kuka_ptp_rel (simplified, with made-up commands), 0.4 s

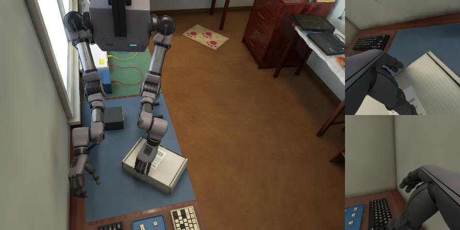R joints 39 -15 61 -13 -28 43, 784 -95 992, 58 47 -67, 81 -44 39, 69, tips 15 5 125, 24 89 126, 5 89 126, -15 89 121, -37 90 109. L joints 31 -14 80 5 -90 -28, 585 115 872, -19 3 -98, -80 57 17, 96, tips 16 12 123, 26 -104 125, 5 -107 125, -16 -106 122, -39 -101 104. Torso joints 461. Base. Camera 1270 128 1989, -66 10 -75, 7 100 7

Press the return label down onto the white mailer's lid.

R: PTP_REL {A1 -0.12, A2 -0.07, A3 0.13, A4 -0.06, A5 -0.04, A6 0.01}
R: GRIP(69.5)
L: PTP_REL {A1 -6.34, A2 4.79, A3 14.03, A4 3.49, A5 -9.05, A6 0.29}
L: GRIP(95.7)
